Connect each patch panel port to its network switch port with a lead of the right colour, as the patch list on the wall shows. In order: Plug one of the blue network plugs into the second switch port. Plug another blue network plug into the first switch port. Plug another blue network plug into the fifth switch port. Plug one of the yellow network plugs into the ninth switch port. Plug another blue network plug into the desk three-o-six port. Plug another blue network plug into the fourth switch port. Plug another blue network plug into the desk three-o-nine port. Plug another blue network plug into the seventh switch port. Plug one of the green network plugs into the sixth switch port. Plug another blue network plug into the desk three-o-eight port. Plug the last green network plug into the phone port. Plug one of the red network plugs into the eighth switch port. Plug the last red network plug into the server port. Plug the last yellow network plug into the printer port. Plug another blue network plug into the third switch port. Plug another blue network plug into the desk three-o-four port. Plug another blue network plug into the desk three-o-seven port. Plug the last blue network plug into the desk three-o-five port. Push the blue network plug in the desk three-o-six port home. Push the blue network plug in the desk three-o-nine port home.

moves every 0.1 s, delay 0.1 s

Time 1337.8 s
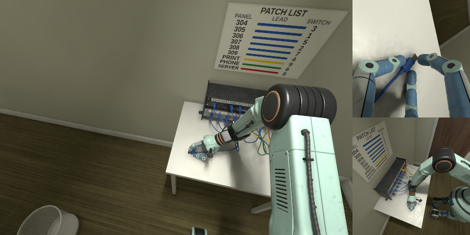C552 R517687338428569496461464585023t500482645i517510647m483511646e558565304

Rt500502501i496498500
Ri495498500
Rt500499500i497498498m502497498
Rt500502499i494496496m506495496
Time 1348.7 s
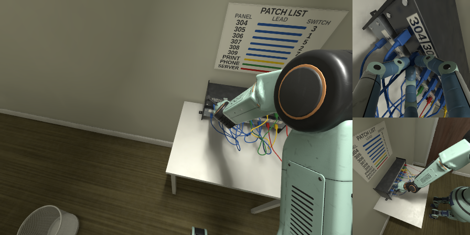C552 R554649380522567571591459510010t500488648i513508647m490504646e545536286

R504501512t500507499m502503501
R505501512t500509496m504504501
R505502511t500512493m508504500
hold
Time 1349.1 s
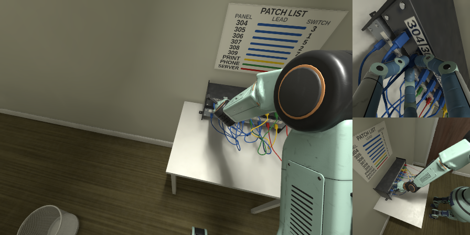C552 R555649381523567571591459510012t500489648i513508647m486507648e546536287

Rt500502498m507498498
Rt500501498m510494496
Rt500493499i501501500m499501498
R500501503t500482498i511507500m488509498
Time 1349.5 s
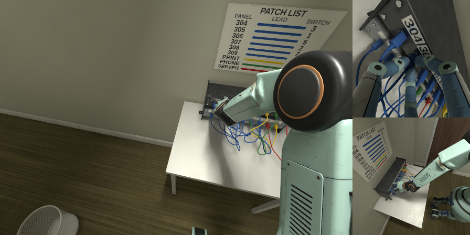C552 R555649381523567571591459510013t500486647i514508647m486505647e546537287

R498498497t500478498i513507500m484513498
R495492487t500484499i511506500m484513498
R495484479t500495500m493504500
R503480473m500500501
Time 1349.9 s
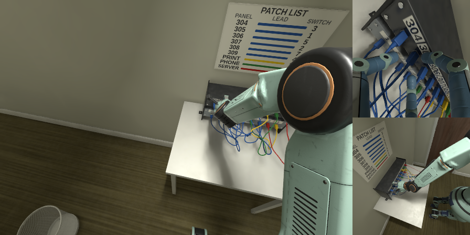C552 R554646376523566571591459510048t500467646i525514647m471518645e545532282

R513480471t500502501
R526485470500499501500t500502501m503498501
R534491470
R538494470t500501500
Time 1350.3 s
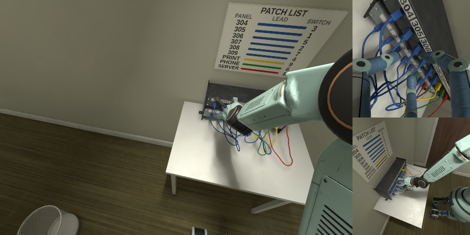C552 R563639363521566572591460510045t500469647i526515647m474516647e550524271

R538494471500500500500
R538494472
R538494471501499500500
R538494471
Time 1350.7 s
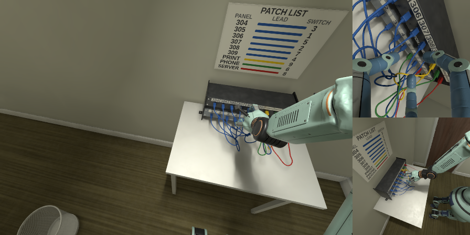C552 R580636351520566573591460511044t500470647i526515647m474515647e556519263

R538494471
R538494471500500500500
R537494471500499501500
R538494471
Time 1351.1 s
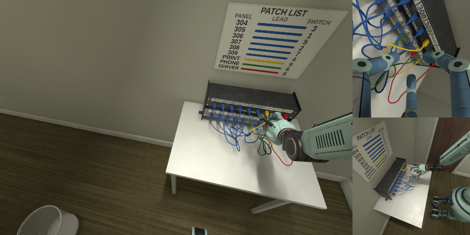C552 R596633338519565573591461512044t500470647i526515647m474515647e562517255

R538494471
R537494472
R537494472500499500500
R538494471
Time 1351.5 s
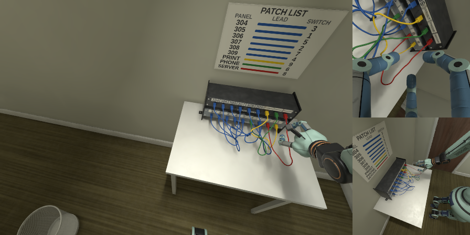C552 R612631325518565574591461512044t500470647i526515647m474515647e566515250

R538494470
R537494471500500500500
R536494473501499500500
R530495478
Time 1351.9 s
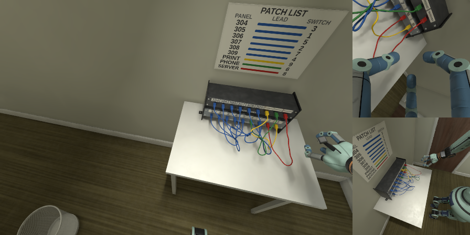C552 R628628313516565575591462513044t500470647i526515647m474515647e573516246

R521497484
R510498492
hold
hold
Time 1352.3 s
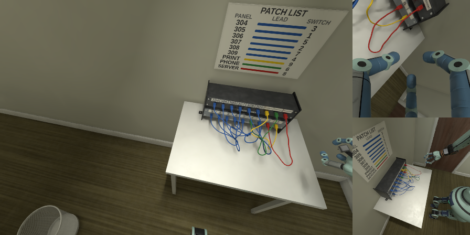C552 R634627308516564575591462513044t500470647i526515647m474515647e575516245

hold
R500500500
R499500501t500506500i495497500m504497500
R490501505t500510500
R479502511t500505500m505497500
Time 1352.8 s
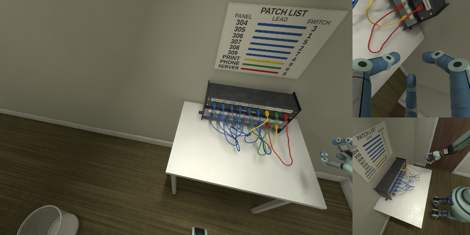C552 R632627309516564575591462513037t500475647i523513647m477513647e574516245

R467503518t500505500i495497500m505497500
R457504523501500500500t500503500i495498500m505497500
R452504526t500504499i495498498m504498498
R452504525501500500500t500511495i487492493m513493493
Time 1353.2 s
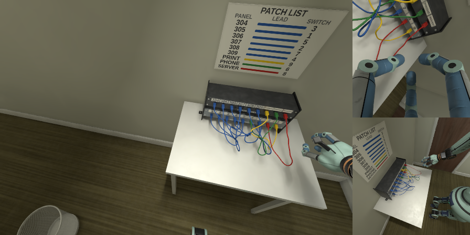C552 R615629319517564575591461513025t500480647i518511647m482510647e566514247

R453504525t500501500i499499500m501500500
R452505526502499500500t500498501
R453504526
R452504525
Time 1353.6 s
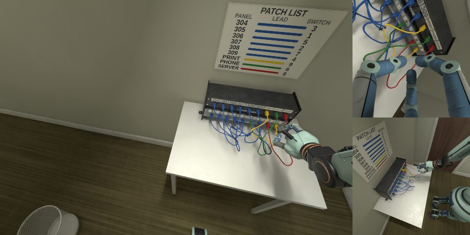C552 R595631330517563576591460512022t500481646i516509646m484510646e560514250

R451504526501500501500
R452505526502500501500
R454505527
R456506528
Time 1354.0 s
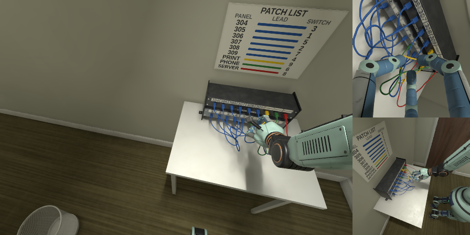C552 R574633341517561577591460511023t500480646i517509647m483510646e554516256

R460509532499500500500
R467512535
R475515537498500501500
R480516538497499502500
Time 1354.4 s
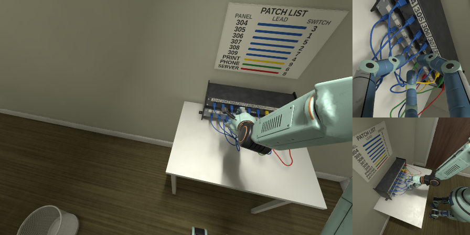C552 R559638356517563575591461512023t500480646i517509647m483510646e549521267

R483516538497499501500
R485517537497500501500
R490516531497500501500
R497514523
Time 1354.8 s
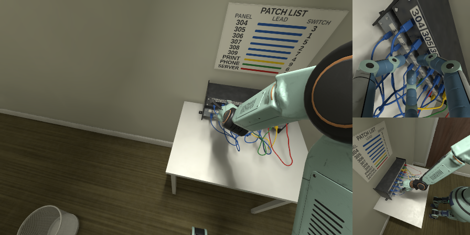C552 R553645371516567572592463514023t500480646i517509647m483510646e547530279

R502512517
R503509513
R502505507
hold
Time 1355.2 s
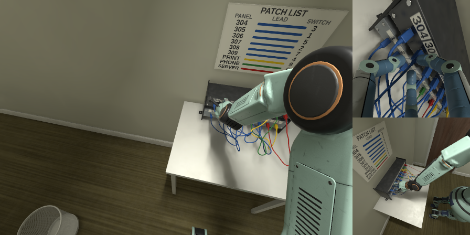C552 R554650377516568572592463514023t500480646i517509647m483510646e547534284

R500500500
hold
Rt500508500i497498500m508495500
Rt500512500
Rm507495500
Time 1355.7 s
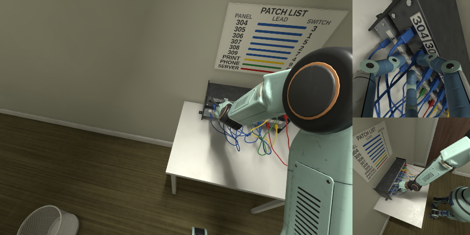C552 R554650377516567572592463514018t500484647i516509647m485509647e547534284

Rm506496499
hold
hold
hold
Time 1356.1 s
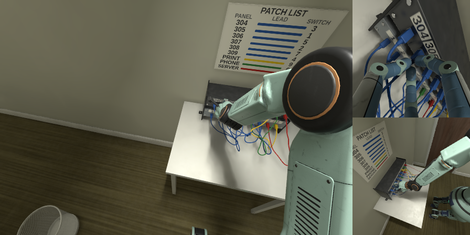C552 R554650377516567572592463514008t500492647i514508647m490505647e547534284

Rm503499499
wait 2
R501499503
R503499505
R503499507
R503501509m506498498
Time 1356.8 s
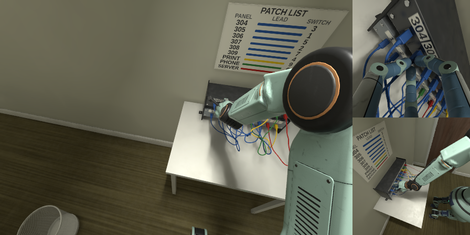C552 R554649378516567572592463514008t500491647i514508647m490505647e547535285

R502502509m507497498
R502500509t500502500m509496497
R502501510t500503500m511495496
R502501511t500504499m512496495
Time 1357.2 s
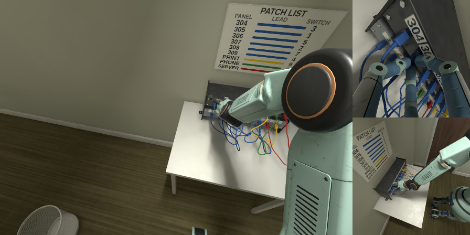C552 R555649380516568572592463515008t500490647i514508647m491504648e548535286

Rt500506498m514496494
hold
hold
R501502505t500488499i504502500m491507498
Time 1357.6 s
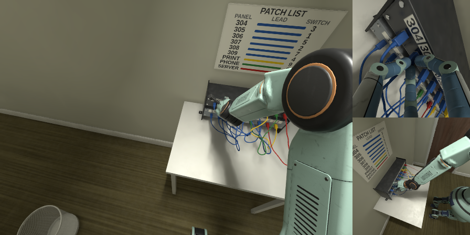C552 R555649381516568571592463515007t500491647i514508647m491504648e548535286

R499501500t500486498m489508498
R498498493t500485498i503502500m488509498
R498492485t500494500m492506500
R507487481t500501501m499501501
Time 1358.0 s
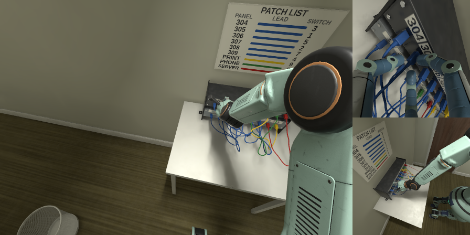C552 R554647377516567572592463514028t500476645i517510647m481512645e547533282

R517487483m502499501
R523496491
R523508499t500502500m502498500
R515513505t500501500m501499500
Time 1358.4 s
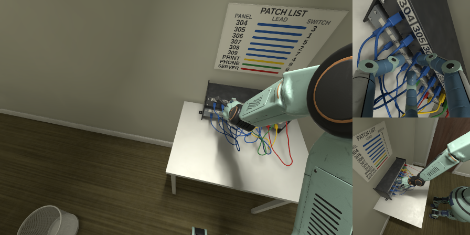C552 R563646373516567572592463515025t500480647i517510647m483511646e551530280

R506512507
R502508505
hold
hold
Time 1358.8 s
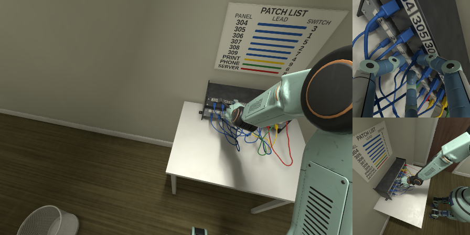C552 R565649375516567572592463514024t500480647i517510647m483510646e552533283

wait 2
Rt500512500i496498500m507495501
hold
Rm508495501
Rm507496499
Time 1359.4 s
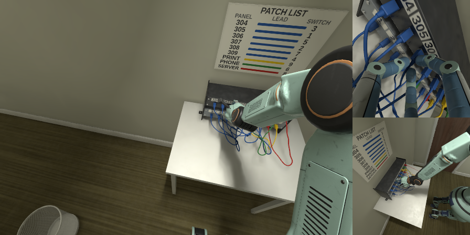C552 R565649375516567572592463514010t500491647i514508647m488506648e552533283

hold
hold
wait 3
R501499503
R502499505
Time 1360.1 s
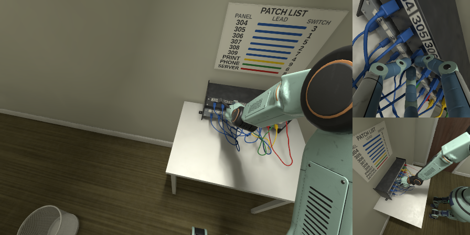C552 R565649375516567572592463514008t500491647i513508647m490505648e552533283

R502500508
R502501509t500502499m505498497
R502502509t500503499m508496496
R503501509m509496495
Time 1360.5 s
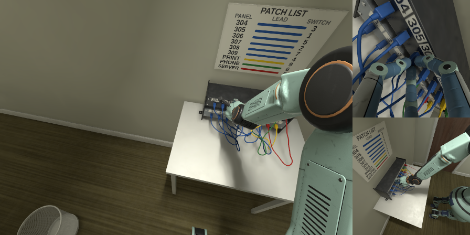C552 R565649377516568572592463515007t500491647i513508647m490505647e553534284

R503501509t500504498m512495494
R502501510t500505498m514495493
R502501510t500506498m515495493
hold
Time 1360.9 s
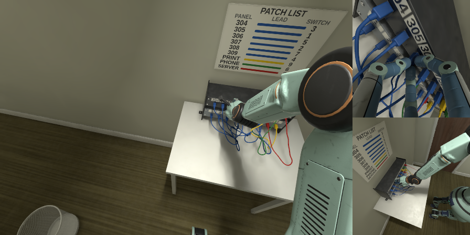C552 R566649378516568572592463515007t500491647i513508647m491504647e553535285

hold
R501500505t500488499i504502500m491506499
R500500500t500485499m490508499
R498499494t500484499m488509499
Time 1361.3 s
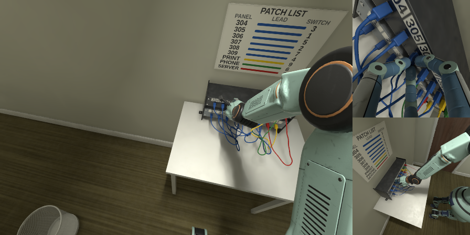C552 R566649378516568572592463514017t500483646i515509646m487507646e553534283

R498495486t500493500m493505500
R503487482t500501500m499500500
R512484483t500504501m502498501
R525488486
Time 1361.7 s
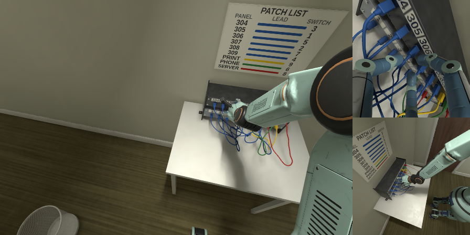C552 R567644371516567572592463514026t500478646i517510647m481511646e554529278

R536495489
R541499490t500501500
R542500490
R541500491
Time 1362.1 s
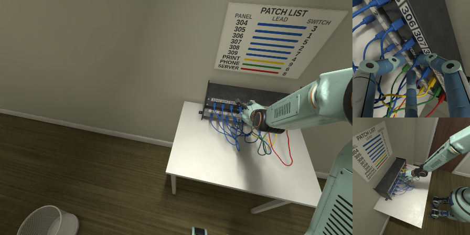C552 R584643366516567572592463515024t500480647i517510647m483510647e561528275

R539501492
R528506498
R514512504
R506514508
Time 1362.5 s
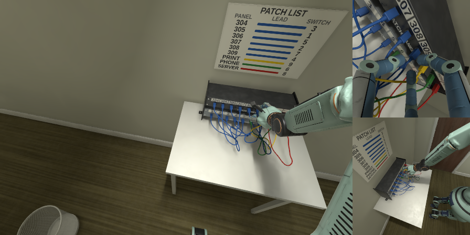C552 R596645365516567572592463515024t500480647i517510647m483510647e567530276

R503513507
R501507504
R500502501
hold
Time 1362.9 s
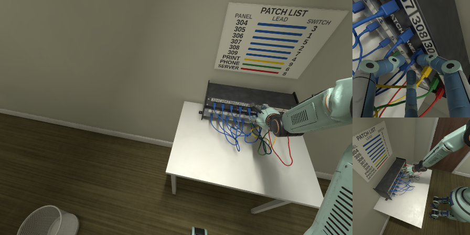C552 R597649367516567572592463514024t500480647i517510647m483510647e568533279

hold
Rt500509500i496498500m508495500
Rt500512500
Rm508495500
Rm506497499
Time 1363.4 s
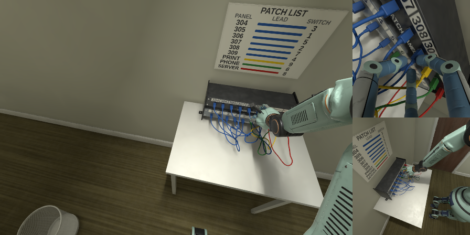C552 R597649367516567572592463514012t500489647i514508647m488507647e568533279

Rm504498499
hold
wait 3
R501501503
R502501506
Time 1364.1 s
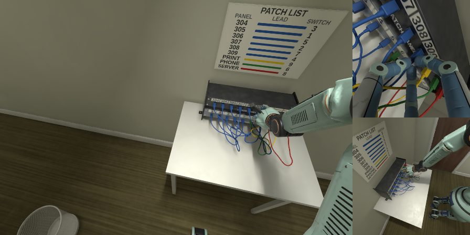C552 R597649367516567572592463514006t500491647i513508647m492505647e568533279

R503501508
R503501509m502498499
R502502509t500502499m503497499
R502501509t500503499m504497499
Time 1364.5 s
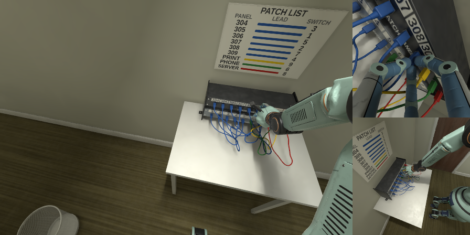C552 R598649370516568572592463514007t500491647i513508647m491504647e568535280

R502501510t500505498m506497499
R502501511t500507497m508498498
Rt500508497m510498497
hold
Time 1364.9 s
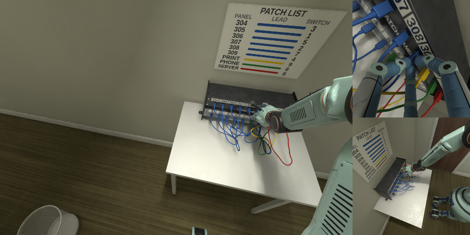C552 R598649371516568571592463515007t500490647i513508647m491504648e569535281

hold
R500501506t500486499i506503500m489508498
R499500500t500474498i513507500m479514497
R498498494t500472498m476516497
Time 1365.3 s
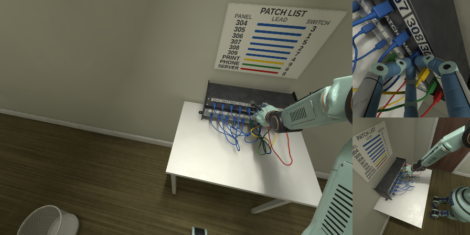C552 R598649371516568572592463514013t500487646i515509646m489506646e568534280

R498493486t500485499i509505500m484510499
R499484481t500499501m490505500
R502477478m494502501
R512480472t500504501m501499502
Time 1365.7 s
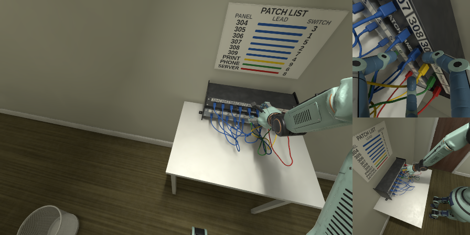C552 R597644364516567572592463514050t500467646i526515646m470518645e567528273

R521486466501500500500m504497502
R525489462m505497501
R526490461
R526491461500500499500m502499500
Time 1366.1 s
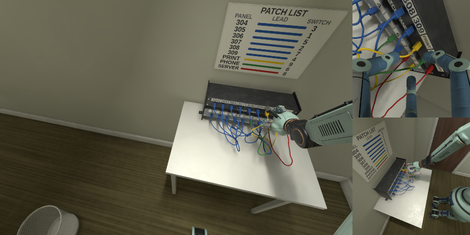C552 R606638349516566573592463514046t500470646i526515646m472516647e569522263

R526491461
R526490462501500500500
R526490462
R527490461
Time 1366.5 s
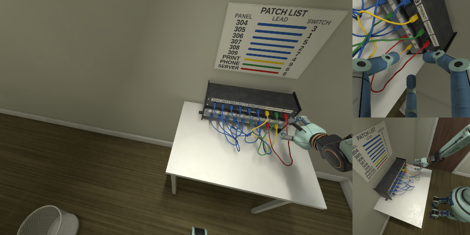C552 R617633332516565574592462514045t500470646i526515646m473515647e571519254

R526491461500501499500
R526491462
R525491463
R521492470501500500500
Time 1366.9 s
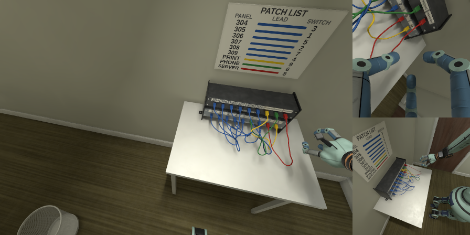C552 R628629316517565574591461513045t500470646i526515646m474515647e573516247

R514495479
R508498490
R503499497
hold
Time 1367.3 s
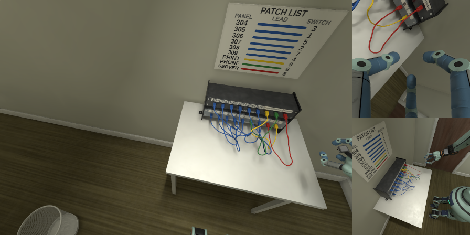C552 R634627308517564575591461512045t500470646i526515646m474515647e575516244

hold
hold
hold
hold
